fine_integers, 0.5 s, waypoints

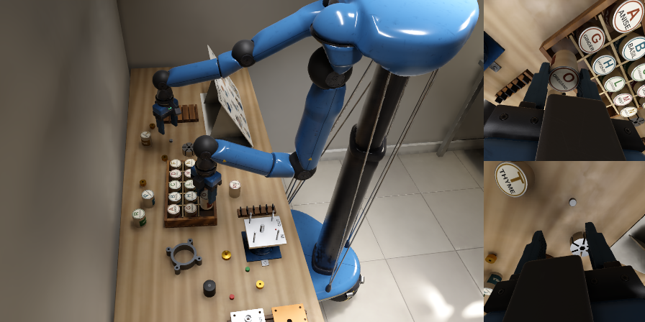R 653 -6 947, 0 0 -100, -45 -89 0, 59. L 391 317 966, 0 1 -100, 90 -43 0, 42. Base. Camera 120 1154 2017, 13 -69 -71, -97 -23 5
65345,-603,94663,30538,-7287,-71,5932,39087,31721,96617,-26571,-16674,-78,4231,0,0,0

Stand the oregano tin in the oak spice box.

65340,-597,94657,30541,-7291,-68,5932,41068,25914,96617,-26630,-16712,18,3331,5,-5,0
